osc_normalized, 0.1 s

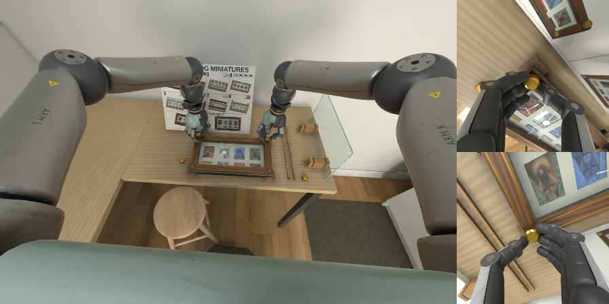R 648 -139 55, 0 4 -100, 32 95 4, 13, tips 0 -16 144, 23 14 146, 0 15 146, -23 13 145. L 630 171 56, -2 2 -100, 66 -75 -3, 15, tips 0 15 144, 23 -15 146, 0 -17 147, -23 -12 145. Base. Head 4 54. Camera 129 5 648, 58 4 -82, 7 -100 0

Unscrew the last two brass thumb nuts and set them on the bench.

[0.001, 0.012, -0.002, 0.004, -0.005, 0.330, 1.00, 0.000, 0.000, 0.000, 0.000, 0.000, 0.000, 0.000, 0.000, 0.000, 0.000, 0.000, 0.000, 0.011, -0.006, 0.000, -0.003, -0.001, 0.330, 1.00, 0.000, -0.008, -0.003, 0.000, 0.000, 0.000, 0.000, 0.008, -0.004, 0.000, 0.008, -0.003, 0.000, 0.000, 0.000, 0.000, 0.000]
